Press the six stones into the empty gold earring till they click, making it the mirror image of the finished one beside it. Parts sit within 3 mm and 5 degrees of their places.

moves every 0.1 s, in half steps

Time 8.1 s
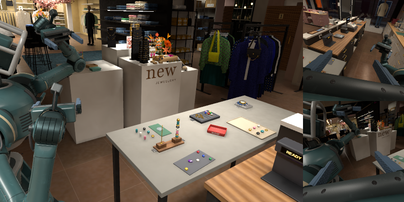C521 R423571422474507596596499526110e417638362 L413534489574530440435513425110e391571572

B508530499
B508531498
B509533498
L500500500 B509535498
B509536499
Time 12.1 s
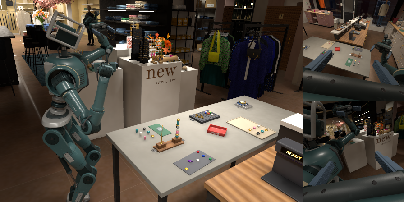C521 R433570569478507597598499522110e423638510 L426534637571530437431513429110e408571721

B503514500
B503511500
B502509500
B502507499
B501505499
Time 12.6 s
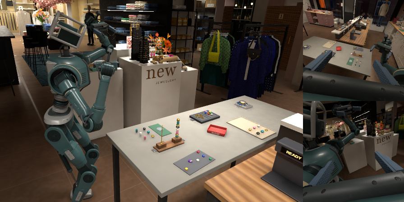C521 R434571576479507597598499522110e424638515 L427534643571530436431513429110e409571727

B501503500
hold
hold
hold
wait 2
B501500499
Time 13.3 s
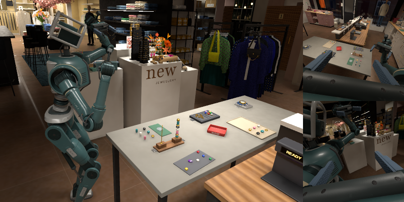C521 R434570577479507597598499522110e424638516 L427534644571530436431513429110e409571728

B506502496
B515506490
B526510482
B535513476
B544515470
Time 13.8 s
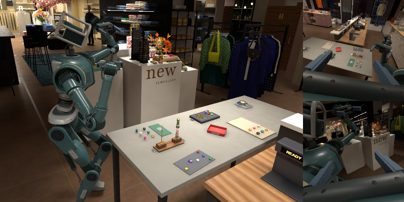C521 R440570578483507598599499517110e428638518 L437534646568530433428513432110e423571730

B551517465
B557519461
B561521458
B565522455
B566522454
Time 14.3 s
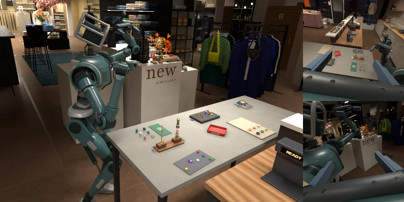C521 R463570580498507600600499502110e442638522 L470534647558530424419513443110e468571732

B567522454
B565521455
B562520458
B557519461
B551518464
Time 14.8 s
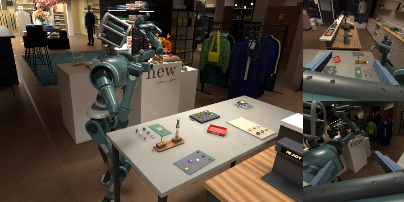C521 R487571578512507599599499488110e459638524 L503534644546530416411513456110e518571728

B544516469
B536513475
B527509482
B517506488
B508503494
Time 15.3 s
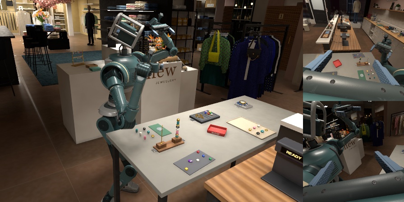C521 R502571575521507597598499479110e467638524 L524534639538530412407513464110e543571722

hold
hold
hold
hold
hold
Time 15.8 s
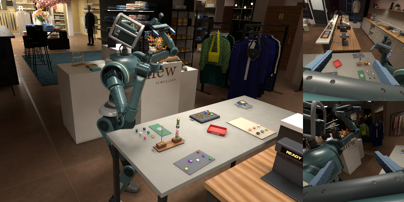C521 R502570575522507597598499478110e467638524 L525534639537530412407513465110e544571722

hold
hold
R507512481499504503500
R513528462497510503500
R521542441495516506500
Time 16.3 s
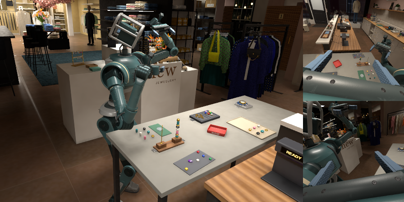C521 R504574570526509596596500474110e465639524 L525534639537530412407513465110e544571722

R526552429494522506500
R531558419490526509500
R532562414488530510500
R534562414489532512500e438500488
R534562414489532512500e435498487
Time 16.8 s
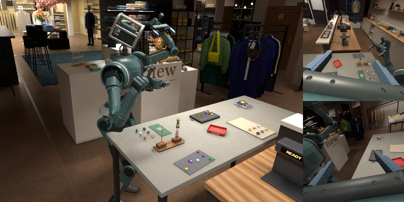C521 R511588550546518587588505453110e453642523 L525534639537530412407513465110e544571722

R532560416489532512500
R531558419489534512500
R529558420489534512500
R529556420488534510500
R529556420489534512500
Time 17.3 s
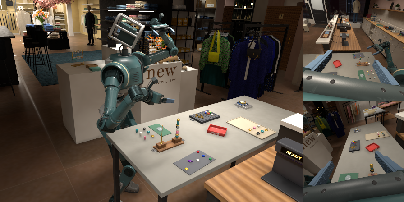C521 R520606526568533565567507426110e443642523 L525534639537530412407513465110e544571722

R527556420489534512500
R527558418489534512500
R526560416489534512500
R527564414489534512500
R529566413488534510500
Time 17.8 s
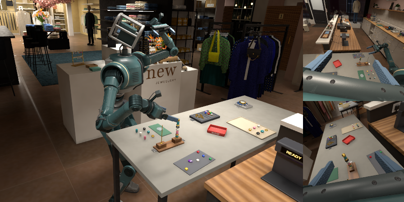C521 R526620507579545542544506410110e438642522 L525534639537530412407513465110e544571722

R529568413490532509500e501504504
R527570418490528509500e508504504
R527568425492526509500
R527564433494522506500
R527552447495516504500
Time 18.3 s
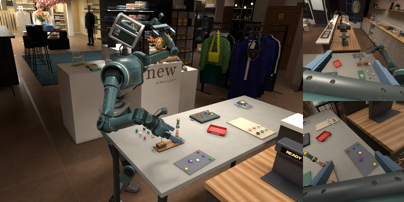C521 R533638486582554518521501402110e440642523 L525534639537530412407513465110e544571722

R524540463497510503500
R515522481
hold
hold
hold
hold
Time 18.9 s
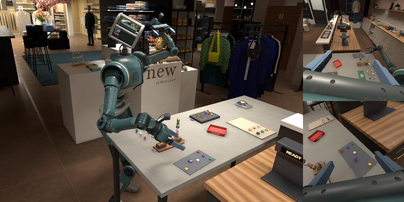C521 R536644481582555514517500401110e442642523 L525534639537530412407513465110e544571722

R509518503499506504460
R521540506499510509460
R530562509500516513460e511520515
R537572509498522515460e516522518
R541574510500524519460e522518518
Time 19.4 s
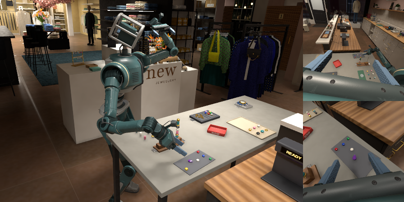C521 R543657483577564502503500400073e444645525 L525534639537530412407513465110e544571722

R540566506500522519460e529510512
R535552506500518513460
R526536504500512508467
R515518502
hold
